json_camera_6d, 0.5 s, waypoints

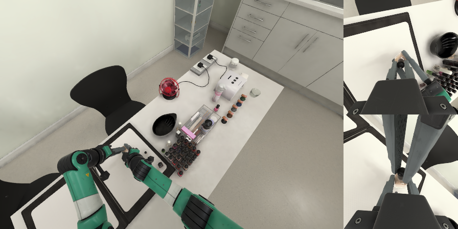R -250 184 679, -58 -12 81, 27 -96 6, 29. L -258 181 636, 21 12 97, 79 -61 -10, 17. Base. Camera 763, 0 -46 -89
{"right": {"position": [-0.250, 0.184, 0.679], "rotation": [-0.770, -0.249, -0.588, 0.269, -0.962, 0.055], "gripper": 0.029}, "left": {"position": [-0.258, 0.181, 0.636], "rotation": [-0.578, -0.786, 0.219, 0.788, -0.607, -0.100], "gripper": 0.017}, "base": [0.000, 0.000, 0.000]}

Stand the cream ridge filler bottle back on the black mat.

{"right": {"position": [-0.251, 0.185, 0.679], "rotation": [-0.770, -0.242, -0.590, 0.260, -0.964, 0.057], "gripper": 0.000}, "left": {"position": [-0.258, 0.180, 0.637], "rotation": [-0.571, -0.790, 0.222, 0.792, -0.601, -0.103], "gripper": 0.032}, "base": [0.000, 0.000, 0.000]}
